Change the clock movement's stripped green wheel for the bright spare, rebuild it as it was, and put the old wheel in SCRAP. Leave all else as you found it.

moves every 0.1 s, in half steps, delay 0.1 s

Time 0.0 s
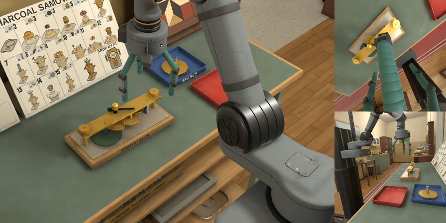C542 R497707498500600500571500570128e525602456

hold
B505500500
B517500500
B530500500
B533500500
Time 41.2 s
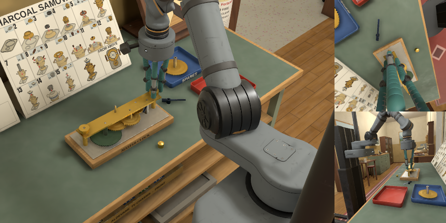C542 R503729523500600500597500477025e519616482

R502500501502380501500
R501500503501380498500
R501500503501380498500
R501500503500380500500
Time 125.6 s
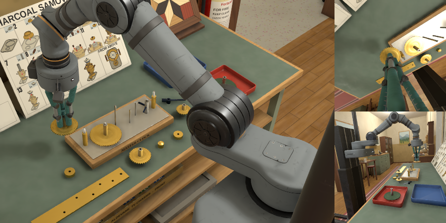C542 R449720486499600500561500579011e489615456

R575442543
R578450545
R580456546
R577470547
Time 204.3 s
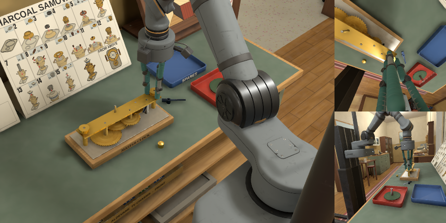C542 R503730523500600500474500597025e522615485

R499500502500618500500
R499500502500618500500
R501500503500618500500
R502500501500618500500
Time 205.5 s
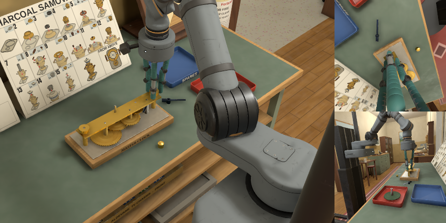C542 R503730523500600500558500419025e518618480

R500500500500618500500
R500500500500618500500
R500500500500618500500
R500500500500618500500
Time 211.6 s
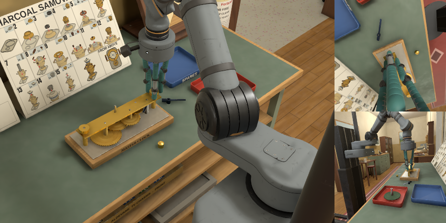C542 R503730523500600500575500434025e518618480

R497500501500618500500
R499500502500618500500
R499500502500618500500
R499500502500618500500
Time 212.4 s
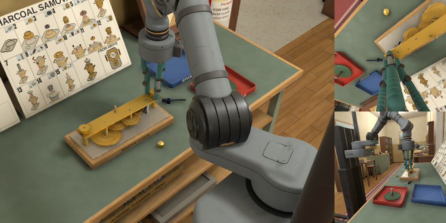C542 R503730523500600500424500435028e516621477

hold
R500500500500492500500
R501500498500452500500
R500500500500408500500
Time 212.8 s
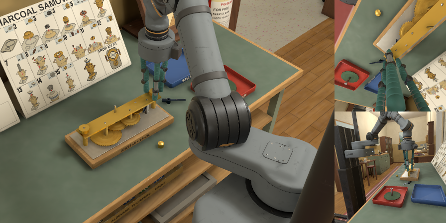C542 R503730523500600500425500434034e516621478

R502500501500388500500
R500500500500384500500
R500500500500386500500
R500500500500386500500
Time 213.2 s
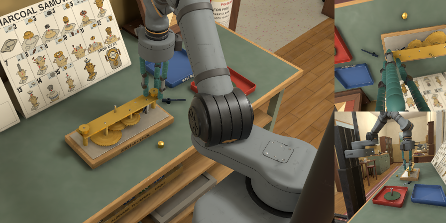C542 R503730523500600500499500400034e517619479

R500500500499386502500
R500500500499386502500
R500500500500386500500
R500500500500386500500
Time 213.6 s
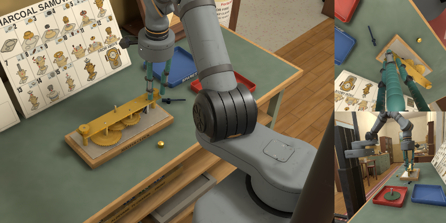C542 R503730523500600500582500442034e518617481

R500500500500384500500
R500500500499384502500
R500500500499386502500
R500500500500386500500
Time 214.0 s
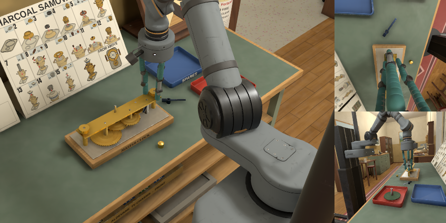C542 R503730523500600500599500515034e520616483

R500500500500386500500
R501500498500386500500
R503500499500386500500
R500500500500386500500
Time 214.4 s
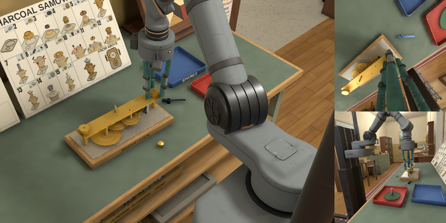C542 R503730523500600500544500590034e521615484

R499500502500384500500
R500500500500384500500
R500500500500386500500
R500500500500386500500
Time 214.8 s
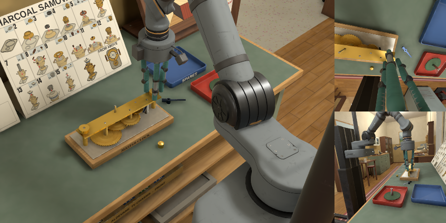C542 R503730523500600501459500591034e523615485

R500500500500386500500
R500500500500394500487
R500500500500434500500
hold
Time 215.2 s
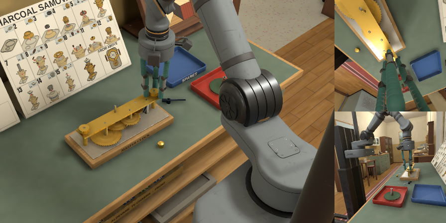C542 R503730523500600500409500542028e524615486

R500500500500496500500
R500500500500500500500
hold
R498500499500502500493
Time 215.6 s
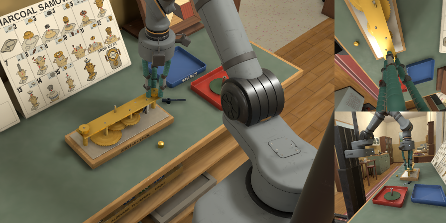C542 R503730523500600500409500541026e524615486

R498500499500500500504
hold
hold
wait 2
R500500500500546500500
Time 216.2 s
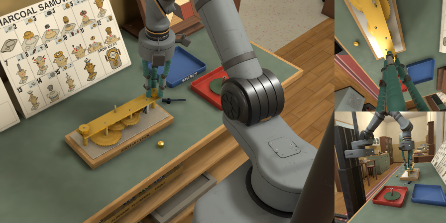C542 R503730523500600500409500541025e524615486

R500500500500592500500
R499500502500610500500
R499500502500610500500
R499500502500610500500
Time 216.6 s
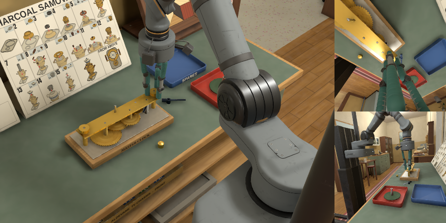C542 R503730523500600500462500592025e523615485

R499500502499610502500e488502492
R499500502499610502500
R499500502500610500500
R499500502500610500500
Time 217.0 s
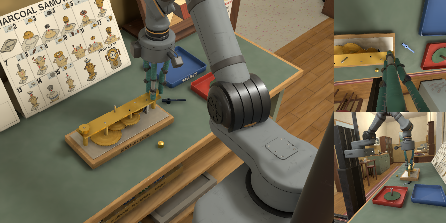C542 R503730523500600500533500595025e520616484

R499500502500610500500
R499500502500610500500
R502498501500610500500
R502498501500610500500
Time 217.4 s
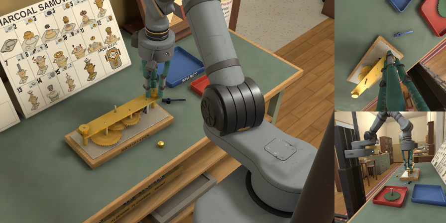C542 R503730523500600500592500540025e519616482

R502498501500610500500
R500498500500610500500
R500498500500610500500
R500498500500610500500
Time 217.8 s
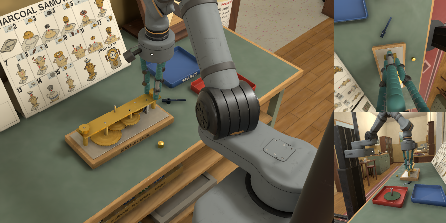C542 R503730523500600500586500450025e518617481

R500498500500610500500
R500498500500610500500
R500498500500608500500
R500498500500600500500
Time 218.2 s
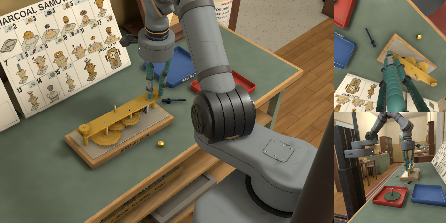C542 R503730523500600500522500402025e517619479

R500498500500588500500
R500498500500572500500
R500498500500558500500
R500498500500534500500
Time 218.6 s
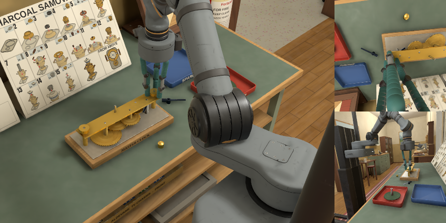C542 R503730523500600500472500404025e517620478

hold
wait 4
R498496499
hold
hold
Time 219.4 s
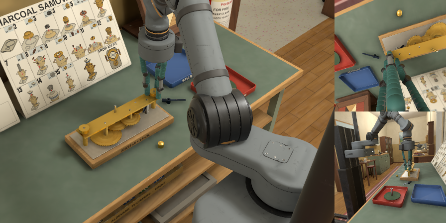C542 R503730523500600500463500407025e517620478

R498496499500524500500
R498496499500548500500
R500500500500498500500
hold
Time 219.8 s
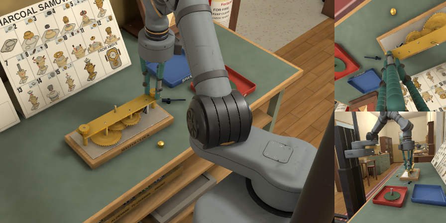C542 R503730523501600500453501412026e516620478

hold
hold
hold
R500498500500498500516
hold
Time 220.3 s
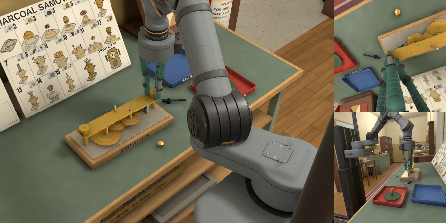C542 R503730523501600500457501410025e516620478

hold
R501498498
R501484498
R500470500500494500500
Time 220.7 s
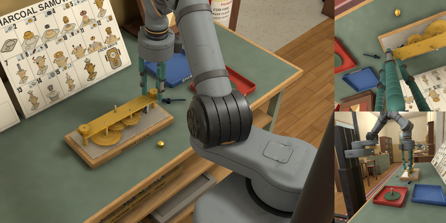C542 R503728523501600500458501409042e517619477

R506466506500462500500
R512470515500426500492
R523480527497404501500
R532492538497396501500
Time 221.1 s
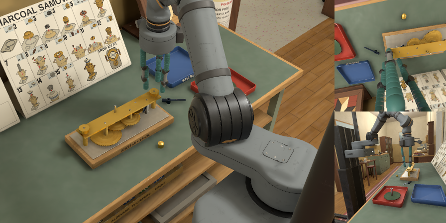C542 R506722526501600500504500400035e520616479

R538512544500394500500
R537528542500394500500
R528546533499394502500
R519558525501394503500
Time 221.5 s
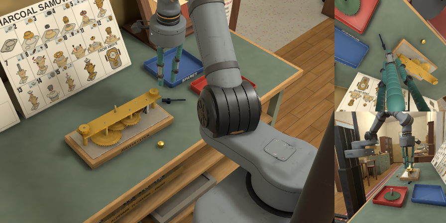C542 R513728535501600499575499434034e525621488

R510558514502394501500
R502552504502394501500
R500544500502394501500
R503536499500394500500
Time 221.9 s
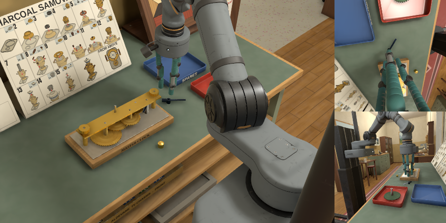C542 R515738536500600500600500498034e527627494

R500524500500394500500
R500516500499402502500
R500508500501438503500
hold
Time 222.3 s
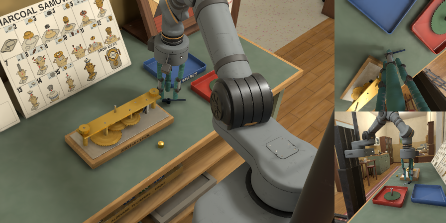C542 R515743536500600500574500568034e528628496

R498500499500498500500
hold
hold
hold
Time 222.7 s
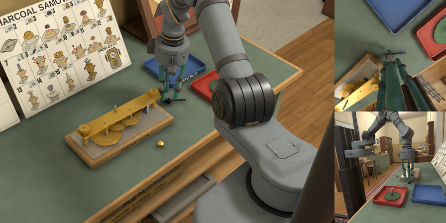C542 R515743536500600500573500568034e527628496

hold
R502500501
hold
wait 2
R499516502500506500500
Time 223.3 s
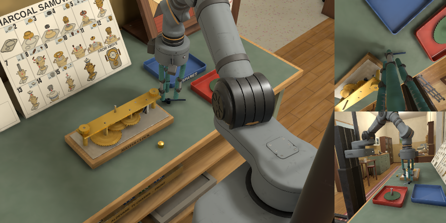C542 R515743536500600500573500568034e528628496

R498532503500512500500
R498534503500510500500
R499526502501504498479
R500514500
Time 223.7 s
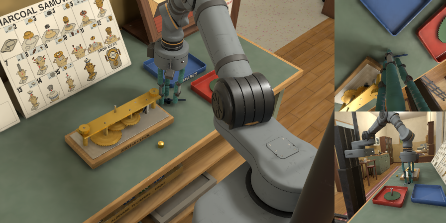C542 R515750537500600500577500564033e527634498

R500506500
hold
hold
hold
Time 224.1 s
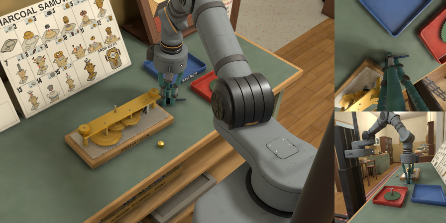C542 R515751537501600500577500564017e526634498

R500482500
R500460500500500500494
R501434498
R498414496
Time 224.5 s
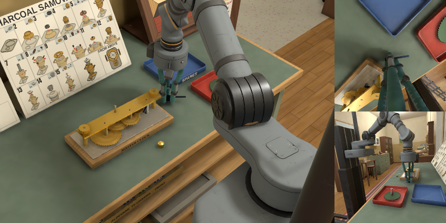C542 R515745537500600500577499564017e527628496

R484406484499498502500
R466410468
R447422450498498499500
R431436437
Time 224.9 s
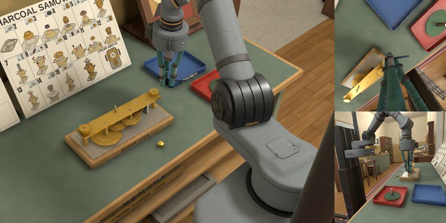C542 R510725533499600501577500564016e525614486

R423450432
R421460431498498499500
R421468428
R419476427
